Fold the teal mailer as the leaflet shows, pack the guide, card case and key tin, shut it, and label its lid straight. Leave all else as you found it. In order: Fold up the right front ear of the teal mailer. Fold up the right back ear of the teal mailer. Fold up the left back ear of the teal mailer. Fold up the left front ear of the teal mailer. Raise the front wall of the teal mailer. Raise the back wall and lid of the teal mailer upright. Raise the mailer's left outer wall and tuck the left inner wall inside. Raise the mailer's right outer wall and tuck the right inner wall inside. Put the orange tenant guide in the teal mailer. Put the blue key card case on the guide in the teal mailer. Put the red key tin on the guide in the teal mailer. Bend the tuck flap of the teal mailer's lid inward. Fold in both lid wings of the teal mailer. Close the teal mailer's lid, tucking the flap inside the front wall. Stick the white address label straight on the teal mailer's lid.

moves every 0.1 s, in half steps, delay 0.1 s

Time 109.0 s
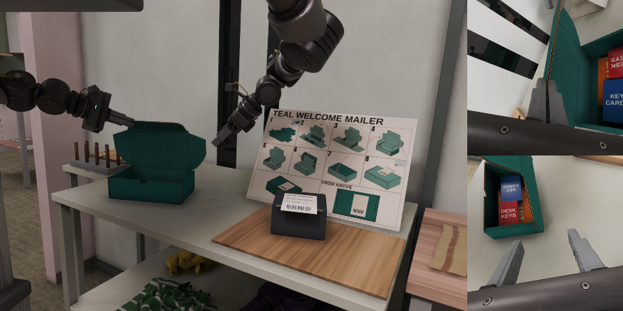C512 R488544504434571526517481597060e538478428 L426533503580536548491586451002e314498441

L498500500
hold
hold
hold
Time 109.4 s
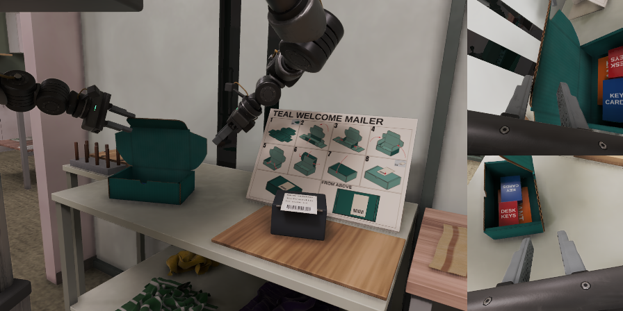C512 R488544504434571526517481597034e538478428 L425533503580536548491586450035e314498441

R496502501 L487490504496502499500
R487504504502502500500 L461474511490504500500
R479506506504502499500 L439472523475504504500
R474506507504502499500 L429488534458502508500
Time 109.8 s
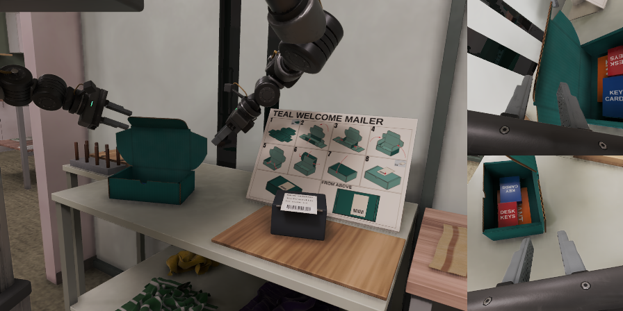C512 R487545505434570527518480596034e537479428 L421530504580538546490584447035e311495442

R472508507502502498500 L435508543443500512500
R474510507 L444522551434500514500
R476510508 L454530552430500516500
R479508506 L456532553428500517500
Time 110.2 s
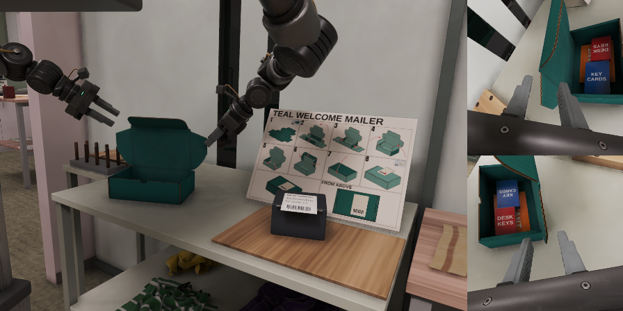C512 R481546506435571528519479596034e534481428 L408533514576560524484553417035e310480456

R477508506 L472538544436500515500
R477508504 L502554531455500510500
R479506504 L532568512474500507500
R483504503 L547566500
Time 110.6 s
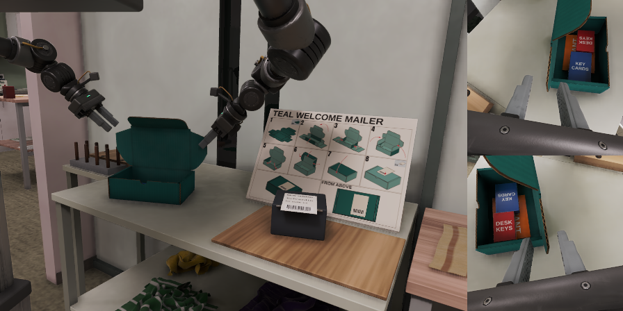C512 R477548507435571528519479596034e532482429 L406541520572570503481524405035e322474467

R487504502 L539544497
L521524496
hold
R498498498
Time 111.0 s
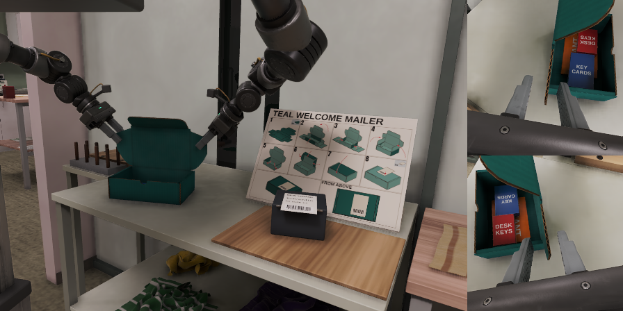C512 R475549508435571528519479596034e530483430 L412549520571571501481521404035e333477469

hold
hold
hold
hold
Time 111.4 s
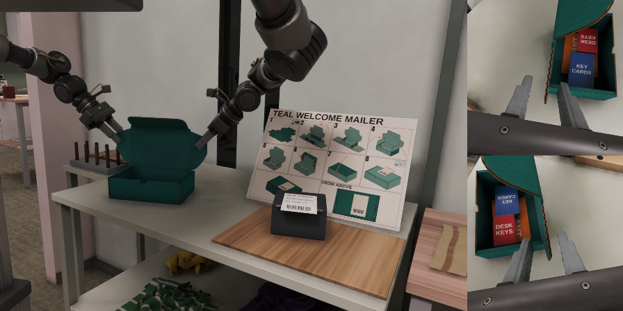C512 R475549508435571528519479596034e531483430 L412549520571571501481521404035e333477469

R500500500500500500466 L500500498500500500466
hold
hold
hold
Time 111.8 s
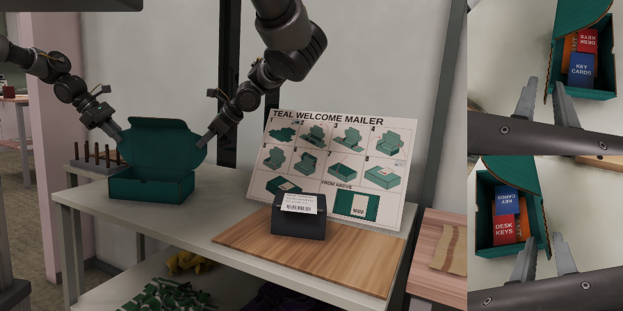C512 R475549508435571528519479596016e531483430 L412549520571571501481521404014e333477469

hold
hold
R499500496502498500500 L499500494502498498500
R496500489504492499500 L495500483504496499500
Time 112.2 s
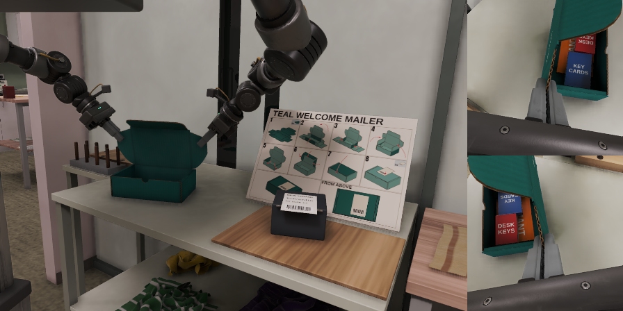C512 R475549508435571528519479596002e531483430 L412549520571571502481521404002e333477469

R495502483504490499500 L494500477
R495502483498494500500 L496500479498498500500
R497502485498498500500 L497502485
R498504487504500501500 L498502487504500499500
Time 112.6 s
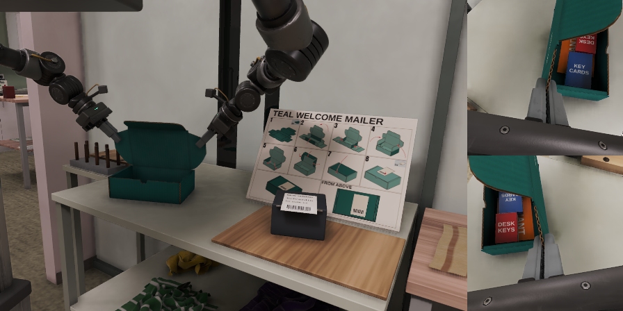C512 R474549505435571526515478597002e531483429 L411549516571571504483522404002e328480466

R498504487512506500500 L500504488509494496500
R497504485514518503500 L499504486509482494500e456528461
R495506481510538510500 L499504482504462489500e446546437
R492508478507562518500 L500506476499438482500e443566412
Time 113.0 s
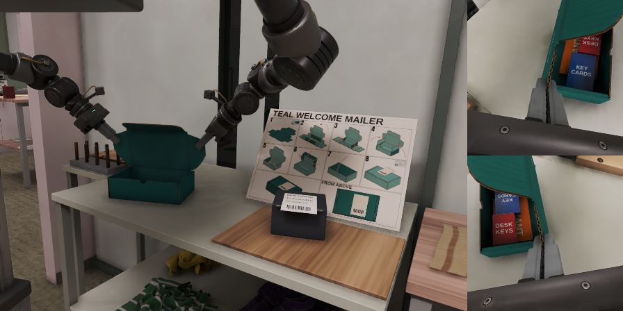C512 R474549502437568538527472592002e536490418 L411550514572567516496527404002e320485458

R488508477506580523500 L505506474496420477500
R484508479507590528500e470592364 L509506475495410473500
R479506480507594530500 L515506476495408473500
R477506483507594530500 L518506479495408471500
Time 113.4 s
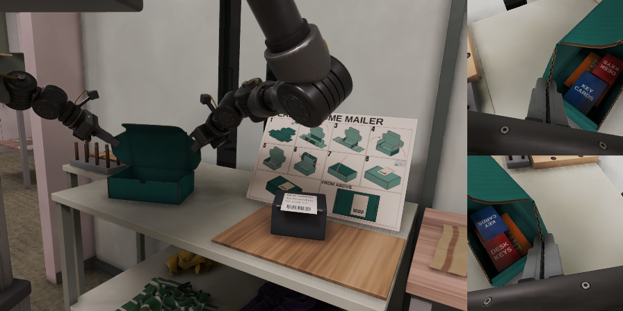C512 R472550499455558567570476567002e535503399 L411550509565558549544523413002e314497443

R476506489505592527500 L522506482495410471500
R473506493505592527500 L523506484495412473500e625584405
R472508495505588527500 L523506486495416473500e652566424
R474508497505582525500 L523506488495422475500e663544445
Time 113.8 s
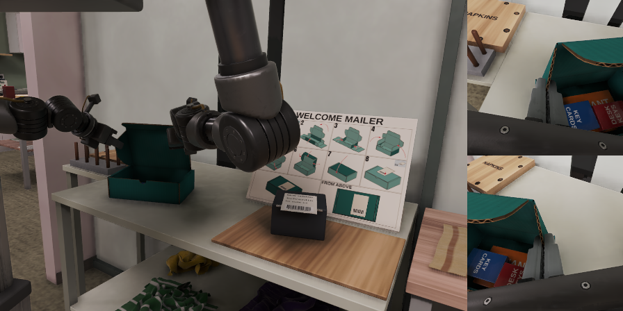C512 R467551496500550586600493504002e500522381 L415551506530550581592507462002e337518418

R478508496507562520500 L518506489500440480500e637526460
R487510492512540512500 L514508488507462485500e589512472
R495516485522518504500 L507514485520482489500
R496520479533508498500 L502518480532494492500
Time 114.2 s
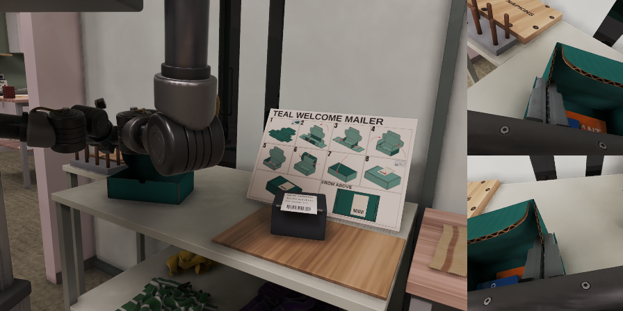C512 R464552496522546586597503474002e481523382 L417553504510546588600497491002e355522412

R496524477538502495500 L498524477538498493500
R496528477540502493500 L498526479540500493500
R497526483536500492500 L497524483538500495500
R499522486529500495500 L498520487529500495500
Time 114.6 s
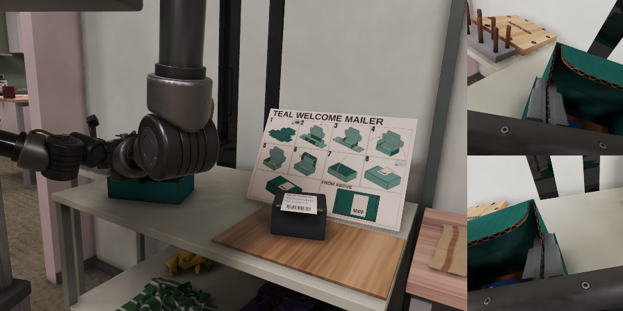C512 R463557491525522594596506474002e479524377 L417557500510522597599494491002e358523406

R498514491519500497500 L500512490519500497500
R499508496
hold
hold
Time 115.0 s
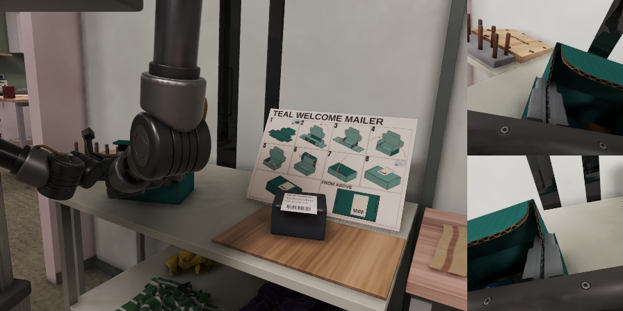C512 R463559490525510596596507475002e476523377 L417559498510511599599494490002e362523404

L502500500500500500518
hold
hold
hold
hold
